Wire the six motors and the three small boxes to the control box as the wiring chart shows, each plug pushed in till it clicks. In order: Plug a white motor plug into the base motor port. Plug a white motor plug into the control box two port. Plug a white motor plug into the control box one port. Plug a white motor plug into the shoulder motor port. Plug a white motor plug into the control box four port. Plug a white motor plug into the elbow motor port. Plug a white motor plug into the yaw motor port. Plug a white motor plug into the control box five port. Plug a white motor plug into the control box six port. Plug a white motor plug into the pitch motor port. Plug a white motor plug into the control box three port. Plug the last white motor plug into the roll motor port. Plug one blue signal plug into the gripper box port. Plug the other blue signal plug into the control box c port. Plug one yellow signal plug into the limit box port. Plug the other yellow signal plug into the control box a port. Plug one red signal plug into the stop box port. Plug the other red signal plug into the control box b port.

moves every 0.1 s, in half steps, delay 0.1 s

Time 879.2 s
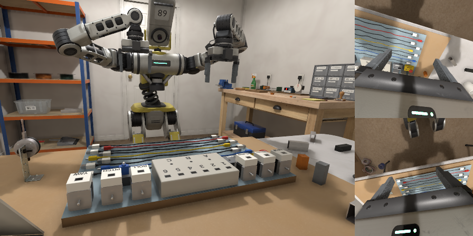C513 R454498464500600500595500532110e388471451 L543505444500600500595500532110e576457508

hold
B504500499
B516500496
B531500492
B544500489
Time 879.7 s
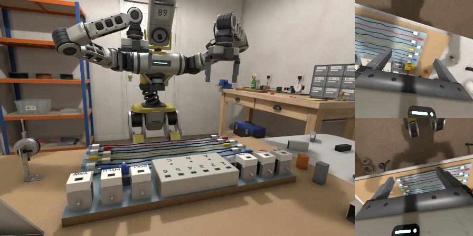C513 R454498458500600500595500531110e389471446 L544505437500600499595500531110e577457501

B553499487
B557499486
B557499486
B551499487
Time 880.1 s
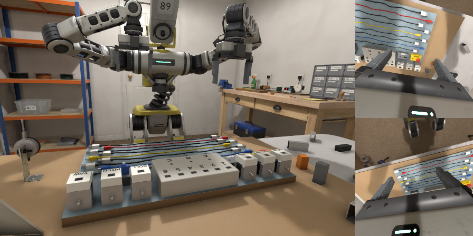C513 R458498435500600500596500527110e392471426 L547505411500600500596500527110e582457473

B541500490
B527500493
B512500497
hold
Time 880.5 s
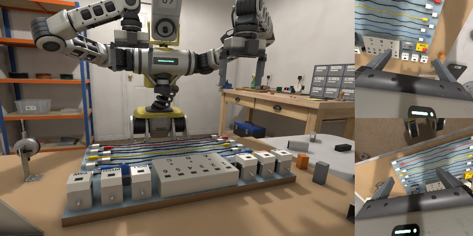C513 R460498423500600501597500525110e394471416 L548505396500600500597500525110e585457459

hold
hold
hold
hold
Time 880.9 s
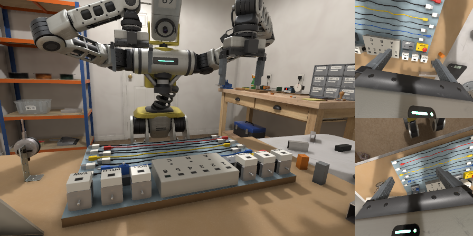C513 R460498423500600500597500525110e394471416 L547505397500600500597500525110e585457458

hold
R500504500 L500504500
R500514500e500514500 L500516500e500514500
R500530500e500532500 L500530500e500532500
R500540500e500540500 L500538500e500542500
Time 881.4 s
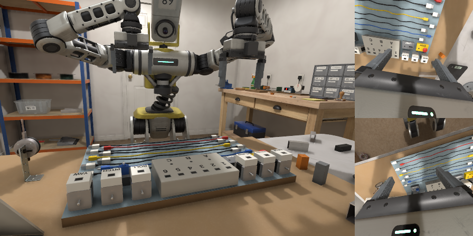C513 R460500423500600500597500525110e394472415 L547508397500600500597500525110e585458458

R500536500e500538500 L500536500e500538500
R500526500e500526500 L500526500e500526500
Re500512500
L500502500
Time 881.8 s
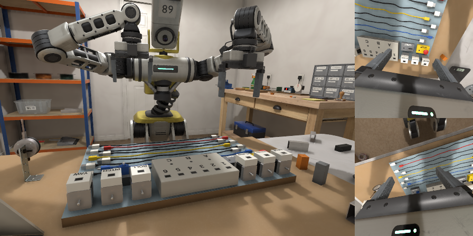C513 R460507423500600500597500525110e394480415 L547514397500600500597500525110e585467458

hold
hold
hold
R497506492497504501460 L502504501499494497460
R494512481496510503460e490494506 L503510499497488496460
